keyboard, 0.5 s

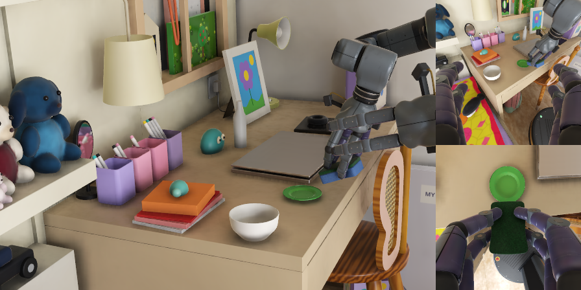R 276 546 1494, -28 95 16, 50 0 86, 20, tips 22 -20 176, 22 19 176, -22 31 177, -22 -32 177. L 274 349 1121, -42 36 83, 89 2 45, 151, tips 22 88 176, 22 -88 176, -22 -88 176, -22 88 176. Camera 649, -1 31 95, 100 4 0

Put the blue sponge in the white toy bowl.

R> a17 r10 s15 q1
